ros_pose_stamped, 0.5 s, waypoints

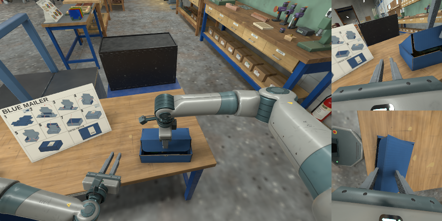R 542 3 148, 15 0 -99, 99 1 15, 61. L 476 234 112, 95 -6 -31, -10 -99 -9, 23. Base. Head 0 46. Camera 136 2 767, 69 0 -72, 0 -100 0
right_pose: {position: {x: 0.5418, y: 0.0033, z: 0.1483}, orientation: {x: 0.701, y: 0.710, z: 0.050, w: 0.053}}
right_gripper: {position: 0.0606}
left_pose: {position: {x: 0.4758, y: 0.2336, z: 0.1118}, orientation: {x: -0.807, y: 0.066, z: -0.587, w: 0.009}}
left_gripper: {position: 0.0227}
base: {forward: 0.0000, left: 0.0000, turn_left: 0.000}
head: {pan: 0.001, tilt: 0.800}

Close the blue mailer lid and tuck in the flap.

right_pose: {position: {x: 0.5473, y: 0.0029, z: 0.1275}, orientation: {x: 0.694, y: 0.703, z: 0.111, w: 0.111}}
right_gripper: {position: 0.0598}
left_pose: {position: {x: 0.4220, y: 0.3637, z: 0.1087}, orientation: {x: -0.799, y: 0.168, z: -0.566, w: 0.117}}
left_gripper: {position: 0.0229}
base: {forward: 0.0000, left: 0.0002, turn_left: 0.000}
